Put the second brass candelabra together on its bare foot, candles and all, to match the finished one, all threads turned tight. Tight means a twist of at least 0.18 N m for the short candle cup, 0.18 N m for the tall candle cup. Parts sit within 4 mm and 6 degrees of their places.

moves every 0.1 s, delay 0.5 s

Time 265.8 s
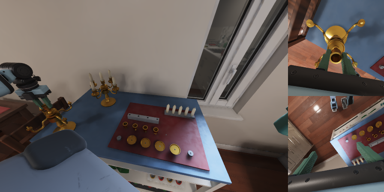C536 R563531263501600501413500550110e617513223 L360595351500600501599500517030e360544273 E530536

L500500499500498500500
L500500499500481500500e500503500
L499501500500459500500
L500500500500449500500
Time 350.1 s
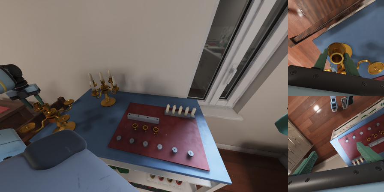C536 R562530263501600501413500550110e616513223 L333602360504600499580498560042e368545293 E530536

L500500500497446501500
L500500500497446501500
L500500500498445501500e499502500
L500500500498445501500
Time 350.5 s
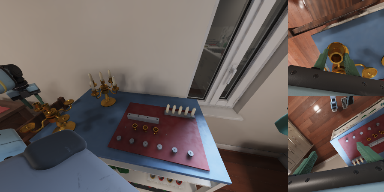C536 R562530263501600501413500550110e616513223 L334602360504600498559499581042e368545293 E530536

L500500500497446501500
L500499500497446501500
L500501500498446501500
L500500500498446501500
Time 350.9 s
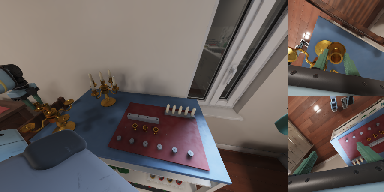C536 R562530263501600501413500550110e616513223 L333602360504600498481502598042e368545293 E530536

L500499499497445501500
L500500500497445501500
L500500500498446501500
L500500500498446501500
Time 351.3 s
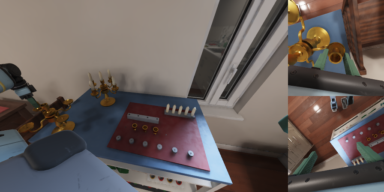C536 R562529263501600501413500550110e616512222 L333600360504600498415505552042e368544293 E530536

L500500500497446501500
L500500500497446501500
L500500500498445501500
L500500500498445501500e498501497
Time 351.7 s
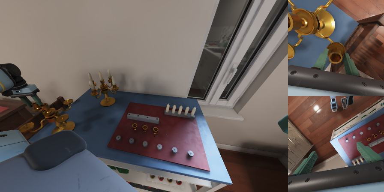C536 R562529263501600501413500550110e616512222 L333600360504600499404504473042e368544293 E530536

L500500500498446501500
L500499501498446501500
L500501500497446501500
L500500500497446501500
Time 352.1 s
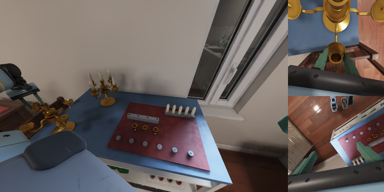C536 R562529263501600501413500550110e616512222 L333600360504600498454501411042e368544293 E530536

L500500500497446501500
L500500500498446501500
L500500500498445501500
L500499500497447501500
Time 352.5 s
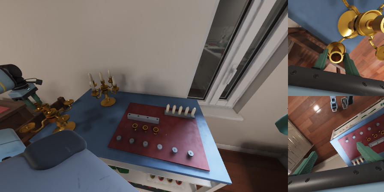C536 R562530263501600501413500550110e616513223 L333601360504600499535498406042e368545293 E530536

L500499500498464501500
L500500500499486501500
hold
L500500500500500500460
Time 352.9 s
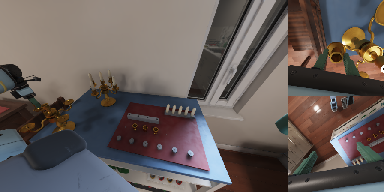C536 R562530263501600501413500550110e616512223 L333601360504600499592496461042e368545293 E530536

L500500500500500500460
L500500500500500500460
L499500500500500500490
L499500500500502500490
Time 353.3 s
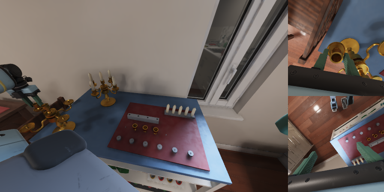C536 R562530263501600501413500550110e616512223 L333601360504600498599496514042e368544293 E530536

L499500500501519500490
L499500500502540499500
L499500500503551499500
L500500500503554498500
